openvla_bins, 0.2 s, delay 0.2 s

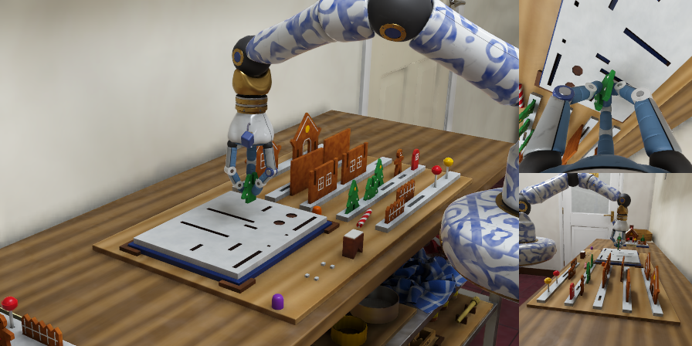R -19 28 1430, -2 96 27, -84 -17 52, 2, tips 0 -13 145, 6 4 144, -6 4 144. Camera 1397, 1 -94 -34

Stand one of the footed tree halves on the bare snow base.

107 143 102 127 129 128 8 128 128 128 128 128 128 128 128 128
